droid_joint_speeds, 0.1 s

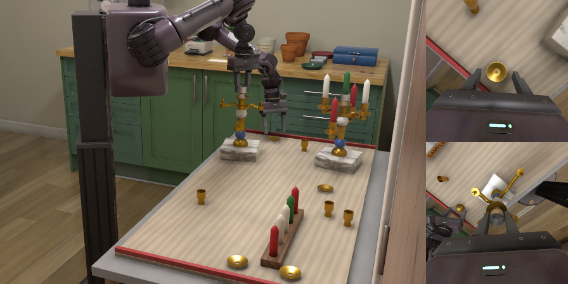R joints 116 -11 -108 80 -71 29 69, 427 129 277, 0 0 -100, -92 -39 0, 33. L joints 88 34 -126 58 -45 28 -137, 605 274 58, 5 -26 -96, -99 -16 0, 70. Torso joints 758. Base. Camera 31 -1648 729, 15 93 -34, 99 -16 1

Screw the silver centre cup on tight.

[0.00, 0.02, 0.01, -0.01, 0.00, 0.02, 1.92, 0.79, 0.02, 0.01, 0.00, 0.01, -0.01, 0.00, 0.00, 0.36, -0.007, 0.000, 0.000, 0.00]
